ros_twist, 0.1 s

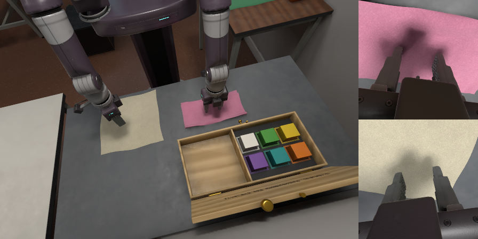R 442 -200 871, -1 0 -100, 95 31 -1, 44. L 458 187 800, 0 0 -100, -3 -100 0, 48. Base. Camera 837 27 1475, -47 1 -88, 21 97 -10

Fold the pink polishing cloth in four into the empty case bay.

right_twist: {linear: {x: 0.000, y: 0.000, z: 0.000}, angular: {x: 0.00, y: 0.00, z: 0.00}}
right_gripper: {position: 0.044}
left_twist: {linear: {x: 0.003, y: -0.003, z: -0.044}, angular: {x: 0.00, y: 0.00, z: 0.00}}
left_gripper: {position: 0.048}
cmd_vel: {linear: {x: 0.000, y: 0.000}, angular: {z: 0.00}}
